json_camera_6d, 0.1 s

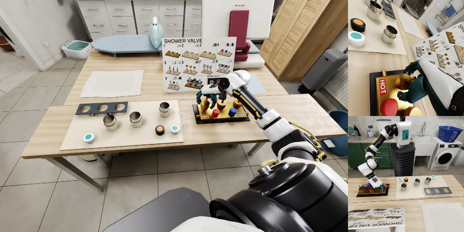R 167 -63 787, -1 63 78, -82 -45 36, 53, tips 15 13 125, 24 81 125, 6 81 126, -10 40 66, -21 39 60. Base. Camera 630, 2 -63 -78
{"arm": {"position": [0.167, -0.063, 0.787], "rotation": [-0.576, 0.631, -0.520, -0.817, -0.453, 0.356], "gripper": 0.053, "thumb": [0.015, 0.013, 0.125], "index": [0.024, 0.081, 0.125], "middle": [0.006, 0.081, 0.126], "ring": [-0.010, 0.040, 0.066], "little": [-0.021, 0.039, 0.060]}, "base": [0.000, 0.000, 0.000]}

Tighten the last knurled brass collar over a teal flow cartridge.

{"arm": {"position": [0.167, -0.064, 0.788], "rotation": [-0.203, 0.760, -0.617, -0.979, -0.165, 0.118], "gripper": 0.043, "thumb": [0.015, 0.018, 0.125], "index": [0.024, 0.076, 0.125], "middle": [0.006, 0.075, 0.126], "ring": [-0.010, 0.040, 0.066], "little": [-0.021, 0.039, 0.060]}, "base": [0.000, 0.000, 0.000]}
